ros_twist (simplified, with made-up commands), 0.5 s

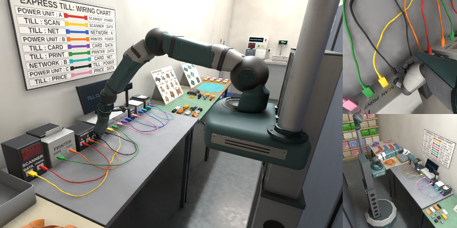R 730 -73 844, 47 -59 -66, -1 74 -67, 0, tips 21 42 104, 20 52 106, 7 45 64. Base. Camera 21 709 1343, 36 -86 -36, -91 -40 5

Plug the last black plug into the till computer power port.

twist: {linear: {x: 0.001, y: 0.002, z: 0.000}, angular: {x: 0.00, y: 0.00, z: 0.00}}
gripper: {position: 0.014}
thumb: {thumb_x: -0.004, thumb_y: -0.037, thumb_z: 0.016}
index: {index_x: -0.007, index_y: 0.040, index_z: 0.016}
middle: {middle_x: 0.000, middle_y: -0.003, middle_z: 0.017}
cmd_vel: {linear: {x: 0.000, y: 0.000}, angular: {z: -0.005}}
